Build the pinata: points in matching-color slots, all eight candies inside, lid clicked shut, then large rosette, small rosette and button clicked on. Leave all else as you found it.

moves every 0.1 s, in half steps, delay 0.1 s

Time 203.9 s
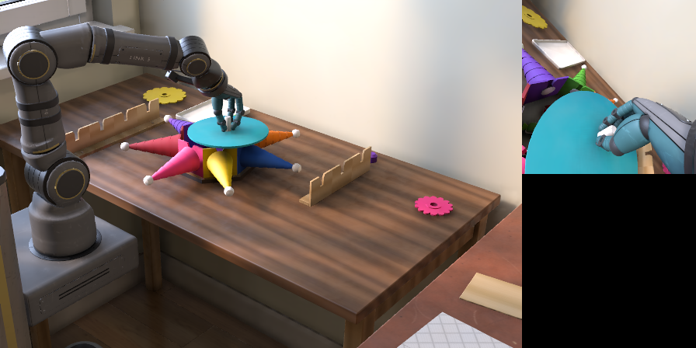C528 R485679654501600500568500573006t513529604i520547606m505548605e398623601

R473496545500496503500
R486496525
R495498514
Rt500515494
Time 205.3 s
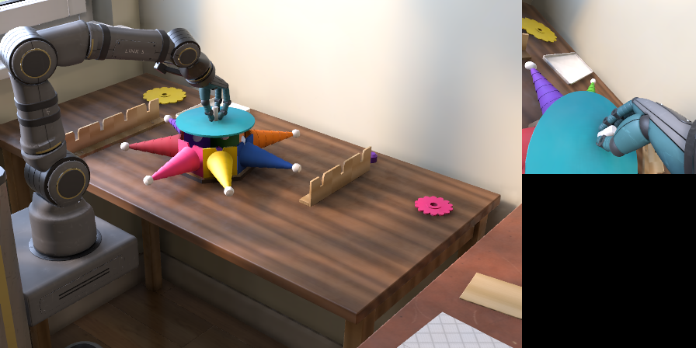C528 R479679664501600501566499575005t512529604i520547606m505548605e397623601

R500526500
R500524500
R502524501
R502522501
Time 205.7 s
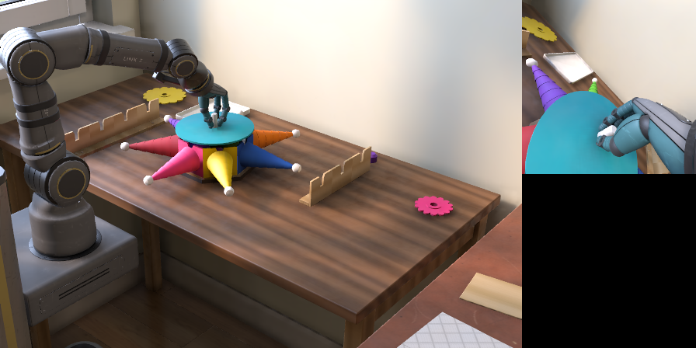C528 R478684664502600504566496575005t512529604i520547606m505548605e397623601

R502522501
R503518500
hold
hold
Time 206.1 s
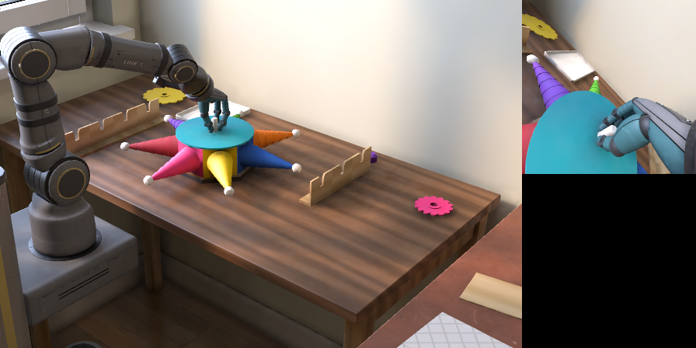C528 R478686664502600504566495575005t513530604i520547606m505548605e397623601

R503514500
hold
Rt499514495i498491496
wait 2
R503508500
R503502500
R503496500
R501490498
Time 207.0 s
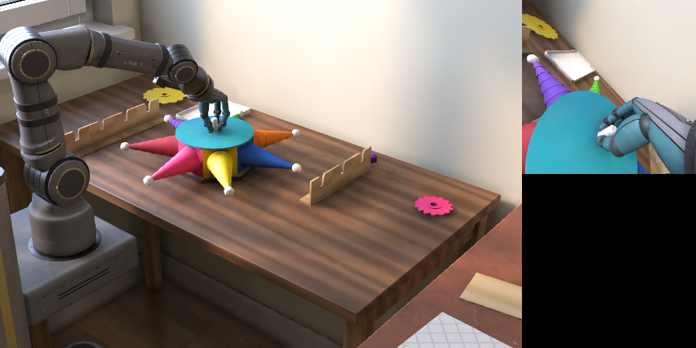C528 R478686664501600504566496575005t513530604i520547605m505548605e398623601

hold
hold
hold
R502496501
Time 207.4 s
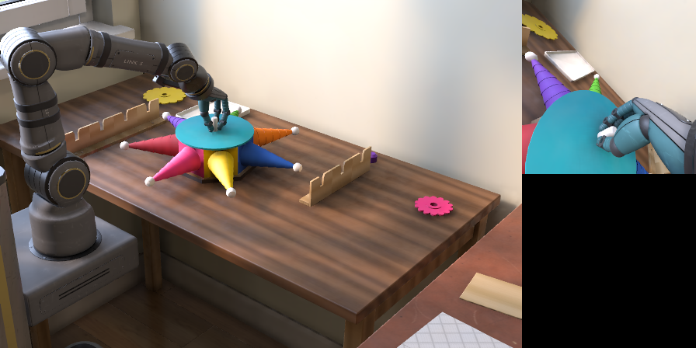C528 R478685664502600504566496575006t512529604i520546605m505548605e397623601

hold
hold
hold
R502502501
R502506501
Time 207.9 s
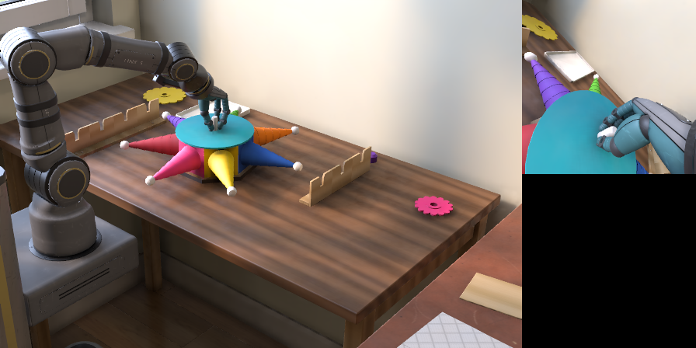C528 R478685664502600504566496575006t512529604i520546605m505548605e397623601

R500508500
R500508500t500511497i499494498m500494498
R501504498t500504499i500498499m500498499
R501502498t500499500i500501500m500501500
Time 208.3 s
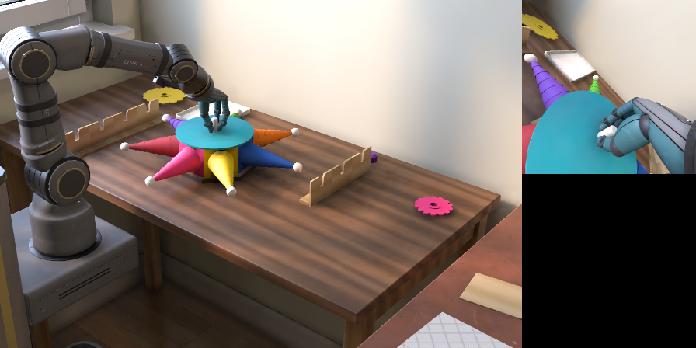C528 R478686664502600504566496575006t512529604i520547605m505548606e397623601

Rt500498500
R501498498t499497500i499501500m500501500
R503490500t499497500i499501499m500502499
R503476500t500493500i500506499m500507499
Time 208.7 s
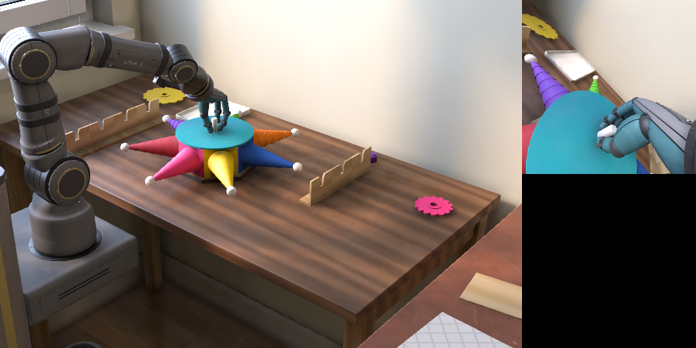C528 R478686664502600504566496575009t512528604i520549606m505550606e397623601

R503456500t500489500i500513499m500513499
R500440500t501491500i500514499
R500440500i500508500m501506500
R500450500i500502501
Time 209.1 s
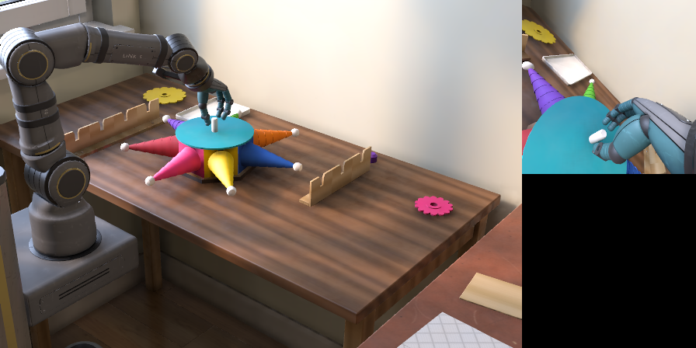C528 R478679664502600504566496575032t512517604i520562604m505562605e396623600

R500470500
hold
hold
hold
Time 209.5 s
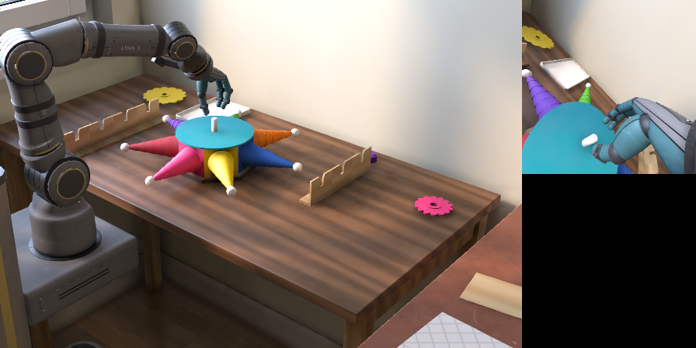C528 R478674664502600504566496575034t512516604i520563606m506563605e396623600

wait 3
R504500501
hold
hold
R502500501
hold
hold
Rt500499501i500501500
Rt500493501i499508501m499492497
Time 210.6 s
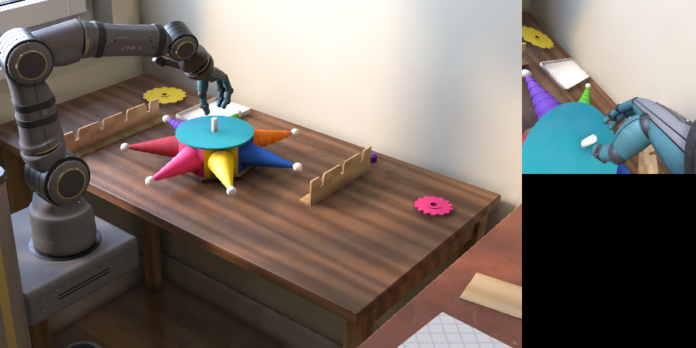C528 R478674664502600504566496575034t512516604i520563606m506563605e396623600

Rt500484502i496517501m499480483
Rt500478500i496522499m499475466
Rt500480497i495518497m500483466
Rm500494479
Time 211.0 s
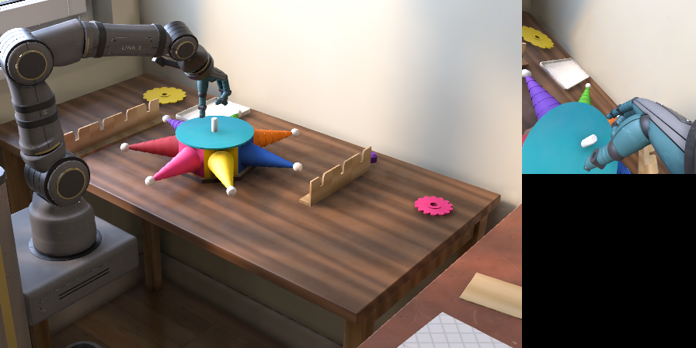C528 R478674664502600504566496575051t512498606i516583606m504539580e396623600

Ri497504498m501499491
Rm501500495
Rt500499500
hold
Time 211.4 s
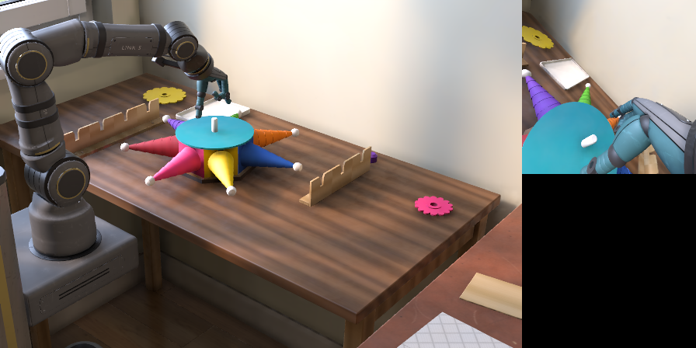C528 R478674664502600504566496575059t512490603i513586605m505536564e396623600

Rt501502501i500499500m500500499
R498502509502500501500t501510500i500494499
R493504520t500512496i500489491
R482512547504500505500t500511493i500490490
